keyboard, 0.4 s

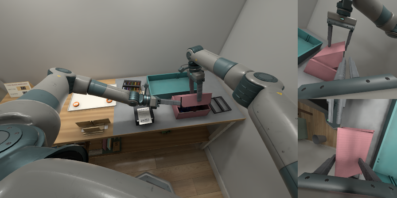R 294 585 492, 21 92 -34, -12 37 92, 90. L 169 566 420, 99 14 -1, 9 -69 -71, 13. Base. Head 21 51. Camera 729, 0 78 62, 100 0 0

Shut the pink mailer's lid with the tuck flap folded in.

R> d1 f10 s4 i7 j1 x1
